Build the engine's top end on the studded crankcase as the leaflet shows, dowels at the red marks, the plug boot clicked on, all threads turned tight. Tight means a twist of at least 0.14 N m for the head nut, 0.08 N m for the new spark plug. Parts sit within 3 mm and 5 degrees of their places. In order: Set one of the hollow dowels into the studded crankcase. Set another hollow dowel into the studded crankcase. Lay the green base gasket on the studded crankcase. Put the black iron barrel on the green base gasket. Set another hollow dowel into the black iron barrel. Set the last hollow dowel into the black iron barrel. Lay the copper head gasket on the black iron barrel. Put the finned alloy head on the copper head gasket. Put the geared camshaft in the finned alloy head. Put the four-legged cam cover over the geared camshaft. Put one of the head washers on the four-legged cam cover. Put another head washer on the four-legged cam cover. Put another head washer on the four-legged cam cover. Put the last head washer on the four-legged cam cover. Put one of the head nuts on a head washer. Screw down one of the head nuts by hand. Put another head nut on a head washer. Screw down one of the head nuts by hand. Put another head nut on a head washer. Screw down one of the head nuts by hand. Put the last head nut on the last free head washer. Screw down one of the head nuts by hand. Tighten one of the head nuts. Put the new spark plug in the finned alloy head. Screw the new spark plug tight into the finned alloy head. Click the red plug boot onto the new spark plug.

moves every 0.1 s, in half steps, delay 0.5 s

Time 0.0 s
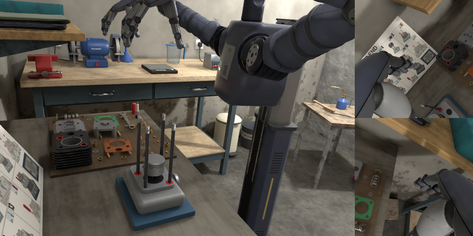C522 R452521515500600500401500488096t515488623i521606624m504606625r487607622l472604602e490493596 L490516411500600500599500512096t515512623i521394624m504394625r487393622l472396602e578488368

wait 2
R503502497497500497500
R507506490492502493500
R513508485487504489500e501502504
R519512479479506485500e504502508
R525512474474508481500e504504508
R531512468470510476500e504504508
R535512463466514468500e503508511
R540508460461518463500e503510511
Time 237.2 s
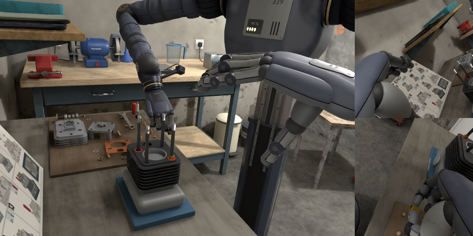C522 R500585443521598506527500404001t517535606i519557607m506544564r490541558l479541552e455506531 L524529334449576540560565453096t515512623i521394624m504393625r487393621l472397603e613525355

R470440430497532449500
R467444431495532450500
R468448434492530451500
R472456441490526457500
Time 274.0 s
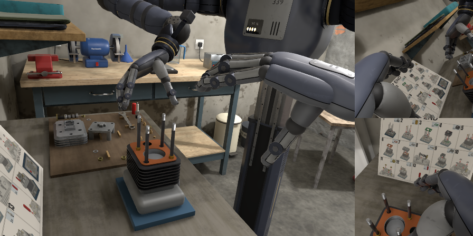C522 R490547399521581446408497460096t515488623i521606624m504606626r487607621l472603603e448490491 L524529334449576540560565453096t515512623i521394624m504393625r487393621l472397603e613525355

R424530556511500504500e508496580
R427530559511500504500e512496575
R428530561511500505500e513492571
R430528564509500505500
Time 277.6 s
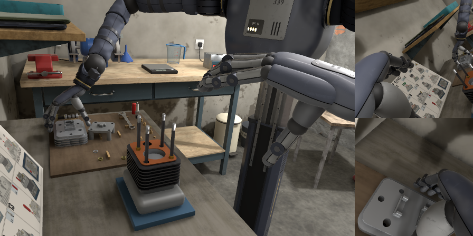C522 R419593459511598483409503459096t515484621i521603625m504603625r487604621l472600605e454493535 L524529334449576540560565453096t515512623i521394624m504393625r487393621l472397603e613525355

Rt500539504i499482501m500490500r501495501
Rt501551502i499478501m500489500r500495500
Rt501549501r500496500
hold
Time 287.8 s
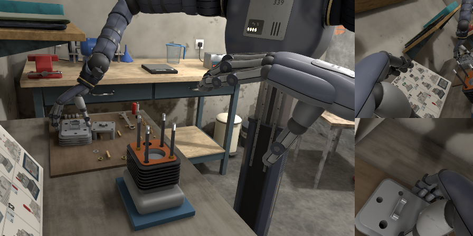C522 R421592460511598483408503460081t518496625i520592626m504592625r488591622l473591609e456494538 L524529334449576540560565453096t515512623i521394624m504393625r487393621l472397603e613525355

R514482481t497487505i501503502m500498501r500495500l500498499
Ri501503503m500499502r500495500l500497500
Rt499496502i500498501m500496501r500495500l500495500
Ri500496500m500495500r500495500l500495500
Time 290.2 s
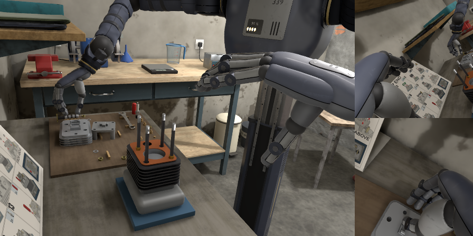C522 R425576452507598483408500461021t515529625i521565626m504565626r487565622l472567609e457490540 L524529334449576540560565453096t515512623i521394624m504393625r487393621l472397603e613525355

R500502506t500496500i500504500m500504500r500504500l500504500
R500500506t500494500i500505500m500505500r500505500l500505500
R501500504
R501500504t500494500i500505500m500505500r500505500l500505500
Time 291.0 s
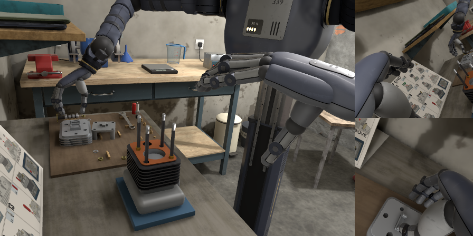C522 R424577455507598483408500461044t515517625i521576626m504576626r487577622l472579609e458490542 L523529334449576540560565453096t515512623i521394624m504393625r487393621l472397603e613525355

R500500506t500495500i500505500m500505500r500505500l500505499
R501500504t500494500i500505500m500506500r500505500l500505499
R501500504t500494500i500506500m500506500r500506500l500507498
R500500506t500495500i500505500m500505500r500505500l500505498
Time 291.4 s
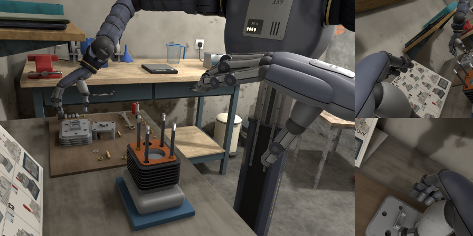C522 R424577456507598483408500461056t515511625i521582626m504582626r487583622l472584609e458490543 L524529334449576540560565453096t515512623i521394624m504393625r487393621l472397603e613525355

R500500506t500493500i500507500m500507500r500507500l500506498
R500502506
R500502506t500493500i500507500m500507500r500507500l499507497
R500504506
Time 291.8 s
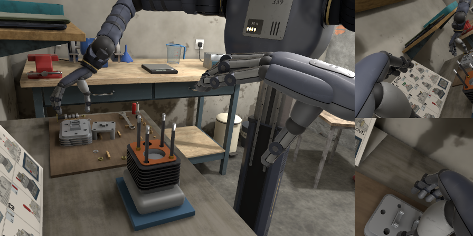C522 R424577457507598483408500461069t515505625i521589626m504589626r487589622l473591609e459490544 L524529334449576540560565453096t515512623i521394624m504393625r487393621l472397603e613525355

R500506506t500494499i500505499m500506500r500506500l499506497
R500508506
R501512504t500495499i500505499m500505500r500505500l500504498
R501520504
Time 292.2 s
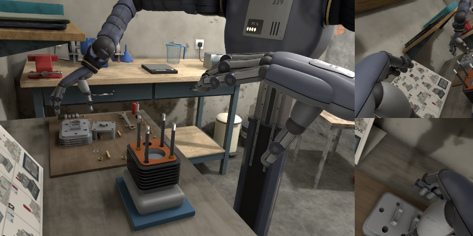C522 R424577458507598483408500461085t515497625i521597626m504597626r487597622l473596607e459490545 L524529334449576540560565453096t515512623i521394624m504393625r487393621l472397603e613525355

R499528502l500503498
R499530502
R500528500
hold
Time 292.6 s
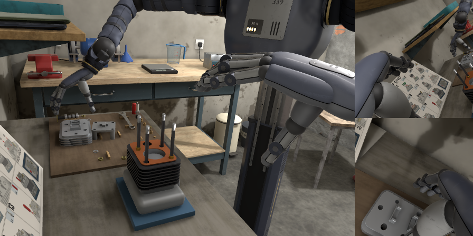C522 R424578459507598482408500461096t515491624i522602625m504603626r487603622l472601604e460490545 L524529334449576540560565453096t515512623i521394624m504393625r487393621l472397603e613525355

hold
hold
hold
R499514504500504500500
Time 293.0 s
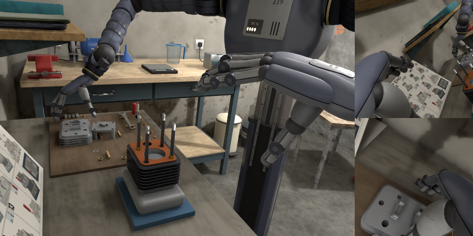C522 R424584460507598483408500461096t515488623i521604625m504606626r487606622l472603603e458491543 L524529334449576540560565453096t515512623i521394624m504393625r487393621l472397603e613525355

R498530506500506500500
R498536506500506500500
R497532503500506500500
R497528503
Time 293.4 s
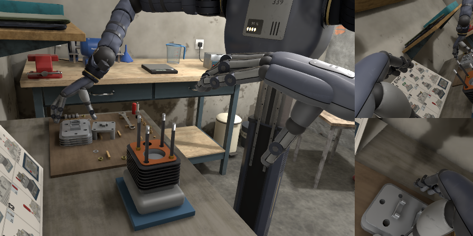C522 R424586460507598483408500461096t515488623i521604625m504606626r487606622l472602603e458492542 L524529334449576540560565453096t515512623i521394624m504393625r487393621l472397603e613525355

R499526504
R501526504500500500500t501504502
Rt500511503i500496500m500496499r500496500l500496502
Ri500495500r500495500l500495503
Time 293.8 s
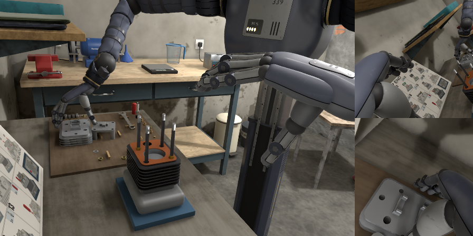C522 R424592461507598482407500464096t515488623i521604625m504606626r487606622l472602603e457493540 L523529334449576540560565453096t515512623i521394624m504393625r487393621l472397603e613525355

Rm500496500l500495503
Rt500512504i500504499m500494500r500496500l500495502
Rt500512504r500496500
Rm500499500r500496500l500495502
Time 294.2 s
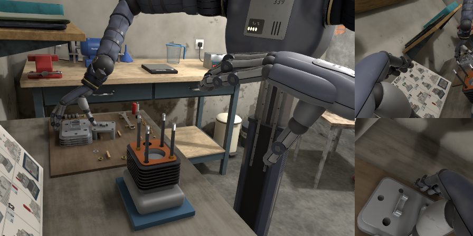C522 R423593461508598482406501465096t515483621i521604625m504606626r487606622l472603603e456494538 L524529334449576540560565453096t515512623i521394624m504393625r487393621l472397603e613525355

Rm500501501r500501500l499494501
Rm500501500
Rl499495500 L496500499
Rt499509504l500505499
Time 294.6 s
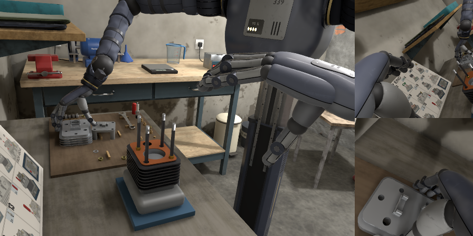C522 R423593461509598482406502465096t515485620i521601626m504601625r487601622l473595607e456494538 L524529334449576540560565453096t515512623i521394624m504393625r487393621l472397603e613525355

Rt499515506i499495502m500498501r500499500l500509497
Rt500529507i499488503m500494501r500498500
Rt501544506i499481504m500489501r501496501
Rt501549504i499480503m500489500r501495501
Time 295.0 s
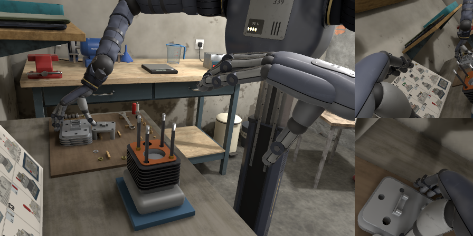C522 R423593461509598482406502465096t516486621i521604625m504601625r487601622l472589609e456494538 L524529334449576540560565453096t515512623i521394624m504393625r487393621l472397603e613525355

Rt501548503
Rt501546501
Ri500483502m501492500r500498500l499503499
hold
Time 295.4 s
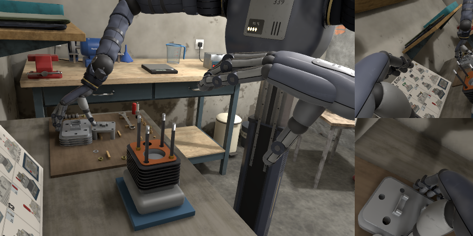C522 R423593461510598482406503465096t515486622i521600626m504600626r487600622l473594607e456494538 L524529334449576540560565453096t515512623i521394624m504393625r487393621l472397603e613525355

Rr500498500
hold
Rr500498500l500498501
R503524505t499546500i501484502
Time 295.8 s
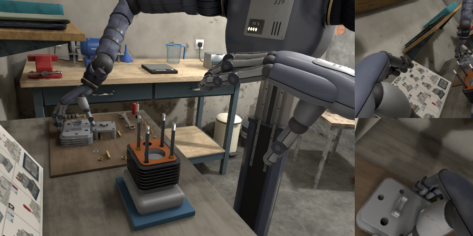C522 R424592461510598483407503464091t517490624i520596627m503596626r488596623l473594607e456494538 L524529334449576540560565453096t515512623i521394624m504393625r487393621l472397603e613525355

R503510505m500493499r500498500
R499492504t499544499r500497500
R493468496t499535496i500484501m500493499l500499500
R484440483497498510500t500521492i500482497m500486499l500498501
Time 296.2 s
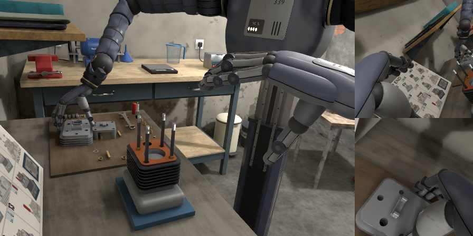C522 R423592460510598483407503463089t517491624i520595627m504595626r488594623l472597606e456494538 L524529334449576540560565453096t515512623i521394624m504393625r487393621l472397603e613525355

R496424467498496506500t502519488i500478492m500479497r500497499l500499500
R513432460t498489502i501492497m500486500r499502499l500494502e496482499
R513462471499498502500t497486506i501495500m500499501r499497499l500495502e494486492
R504490489t497485507i500501502m500498502r500496500l500496500e497494495
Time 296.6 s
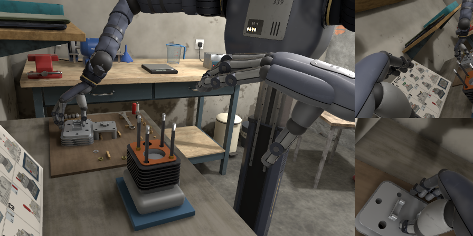C522 R423590460511598483406504465051t517524627i521588629m504591626r488592623l472595607e457493539 L524529333449576540560565453096t515512623i521394624m504393625r487393621l472397603e613525355

R498502499t499497502i500497501m500496501r500495500
Rt500503500i500495500m500495500r500495500l500498499
Ri500495500m500494500r500495500l499496500
Rt500504500i500494500m500494500r500495500l499495500
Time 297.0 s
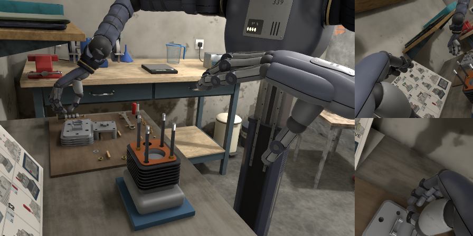C522 R423575453507598482407500464012t517540621i521564624m504571624r488591622l473588610e457490541 L524529334449576540560565453096t515512623i521394624m504393625r487393621l472397603e613525355

Rt500503500i500495500m500494500r500495500l500495500
Rt500503500i500494500m500494500r500495500l500495500
R500500500t500503500i500494500m500494500r500495500l500495500
Rt500503500i500495500m500494500r500495500l500495500
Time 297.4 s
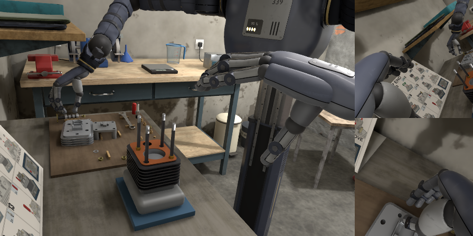C522 R423576453507598482407500463018t515533625i521562626m504569626r487585622l473585609e457490540 L523529334449576540560565453096t515512623i521394624m504393625r487393621l472397603e613525355

Rt500503500m500494499r500495500l500495500
Rt500504500m500494499r500495500l500495500
Ri500498499m500497499r500494500l500494500
Rt500497501i500504501m500505502r500500501l499500501
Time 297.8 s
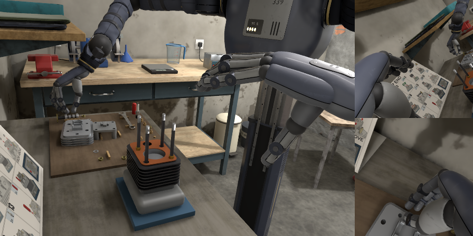C522 R423575453507598482407500463005t515537624i521554626m504560626r488578622l473578609e457490540 L523529333449576540560565453096t515512623i521394624m504393625r487393621l472397603e613525355

Rt499475503i501524504m500521505r500517502l499514500
Rt499454500i503545501m500541503r500530501l499525498
Rt500454496i499545497m500541499r500524500l500528493
Rt501470495i498530495r500518498l501518493
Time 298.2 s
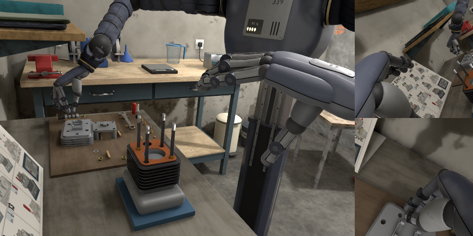C522 R423575453507598482407500463000t515540625i521551626m504553625r488572622l473572609e457489540 L524529334449576540560565453096t515512623i521394624m504393625r487393621l472397603e613525355

Ri498514496m500516496r500511498
Rl500506497
hold
hold
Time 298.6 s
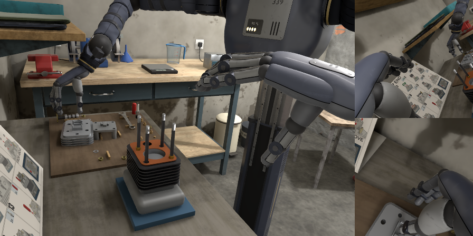C522 R423575453507598482407500463042t514518628i523575630m504574630r487587624l471585610e457489540 L523529334449576540560565453096t515512623i521394624m504393625r487393621l472397603e613525355

hold
hold
hold
hold
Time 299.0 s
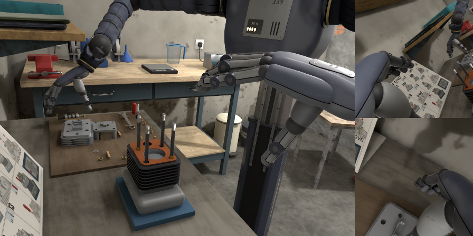C522 R423575453507598482407500463096t515488623i521606624m504605625r487607622l473602604e457489540 L523529334449576540560565453096t515512623i521394624m504393625r487393621l472397603e613525355

R506512495502502501500
R511526491504504501500
R514534488506506502500
R517538484507506504500
R519542485507506504500
R517540486506506502500
R514532488506506502500
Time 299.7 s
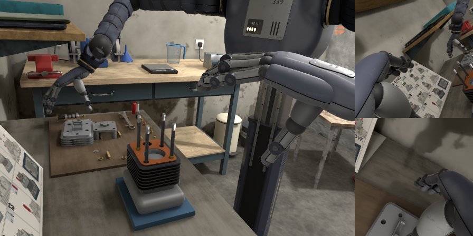C522 R423576453507598483407500464096t515488623i521606624m504606625r487607622l472604602e456490540 L524529334449576540560565453096t515512623i521394624m504393625r487393621l472397603e613525355

R511522491
R506512495502502501500
hold
hold
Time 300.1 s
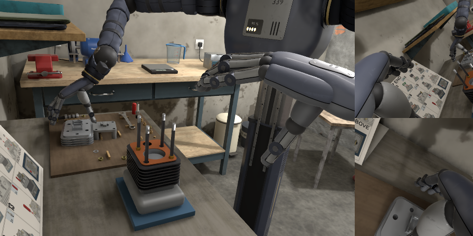C522 R427585450504599487405500468096t515488623i521606624m504606625r487607622l472604602e453493532 L523529334449576540560565453096t515512623i521394624m504393625r487393621l472397603e613525355

hold
hold
R499504502
R499510502
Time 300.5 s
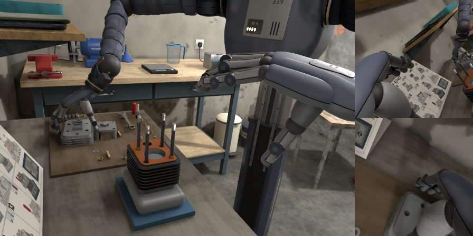C522 R429590448503599490404500471096t515488623i521606624m504606625r487607622l472604602e451496526 L523529333449576540560565453096t515512623i521394624m504393625r487393621l472397603e613525355

R502514501
R500514500
R500514500
R500514500
R500512500
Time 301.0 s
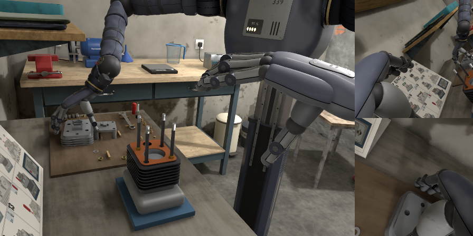C522 R429591448503599490404500471096t515488623i521606624m504606625r487607622l472604602e451496526 L524529334449576540560565453096t515512623i521394624m504393625r487393621l472397603e613525355

R500510500
R500506500
Re498498493
hold
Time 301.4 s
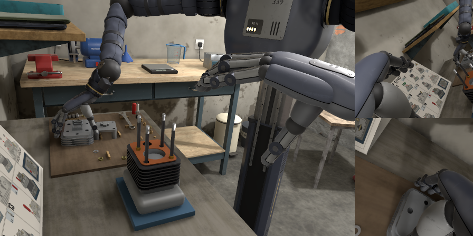C522 R429593448503599490404500471096t515488623i521606624m504606625r487607622l472604602e451497525 L523529334449576540560565453096t515512623i521394624m504393625r487393621l472397603e613525355

R500500500
Rt500505501i500496501m500495500r500496500l500497502
Ri500495501m500494500r500495500l500496502
Ri500497501m500494500r500495500
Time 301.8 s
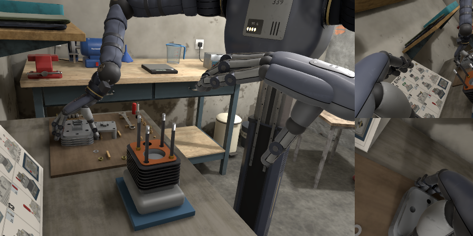C522 R429596448503599490404500471096t515487623i521606624m504606625r487607622l472604602e451498524 L524529334449576540560565453096t515512623i521394624m504393625r487393621l472397603e613525355

Rt500503501m500499500r500495500l500498501
Rt500514503i500493502m500497501r500494500l500496502
Rt500525504i499486503m500495501r500498500
Rt501534503i499483503m500492501r500497501l500501499
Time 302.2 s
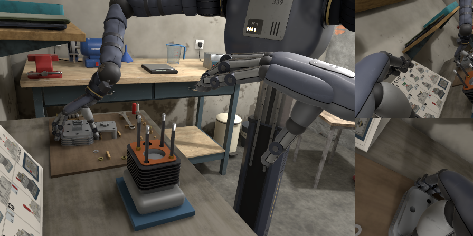C522 R429596448503599490404500471096t515488623i521605624m504605625r487606622l472603603e451498524 L524529334449576540560565453096t515512623i521394624m504393625r487393621l472397603e613525355

Rr500496501l500502499
Rl500502499
Rt500531502m501491500l500503499
Rt500530502
hold
R492500498l500498501
R485500495
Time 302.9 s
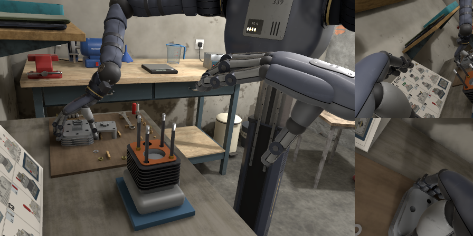C522 R429596448503599490404500471094t515492624i521602625m503601625r487601622l472601604e451498524 L524529334449576540560565453096t515512623i521394624m504393625r487393621l472397603e613525355

R481500494r501495501l499498501
R479500493t497531503l499498501
R480500492
R481500494500498500500i500485503l500498501
R483502495t496532502r501497500
R483502495
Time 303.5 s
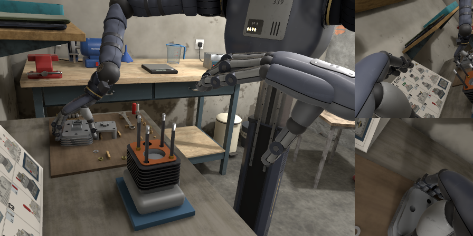C522 R428596448503599490404500471094t517492624i521601625m504601625r487601622l473600605e451498523 L524529334449576540560565453096t515512623i521394624m504393625r487393621l472397603e613525355

R489502496
Rt496524502i500489502m501494500l500499500
Rt498508502i500496501m500498500r500499500
Rt500499500i500501500m500501500r500501500l500501500
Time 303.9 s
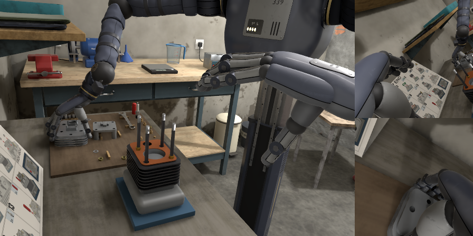C522 R424596447503599490404500472095t517491624i520601625m503600625r487600622l472598606e450498522 L524529334449576540560565453096t515512623i521394624m504393625r487393621l472397603e613525355

Rt500499500i500503500m500503500r500503500l500502499
Rt500499500i500503499m500504500r500504500l500503499
Rt500498499i500502499m500505500r500505500l500504498
Rt499499500r500504500l499505497
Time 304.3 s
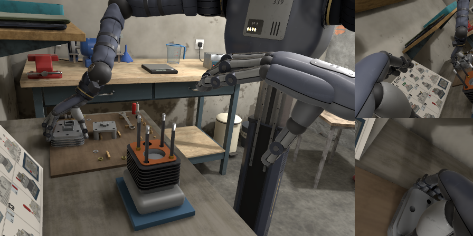C522 R422596446503599490404500471094t517492624i521601625m504600625r487600621l473598606e450498521 L524529334449576540560565453096t515512623i521394624m504393625r487393621l472397603e613525355

Rt498501500i500502499
hold
Rt498503501i501503499
Rm501500500
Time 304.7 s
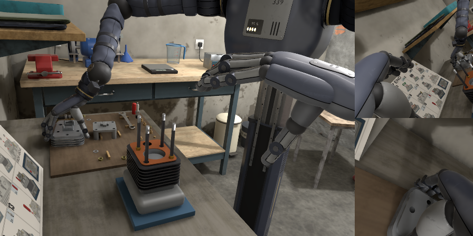C522 R422596446503599490404499471096t517486623i521604625m503604625r487604622l473600605e450498521 L524529334449576540560565453096t515512623i521394624m504393625r487393621l472397603e613525355

Rt498503501
R500500500
hold
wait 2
R498486499
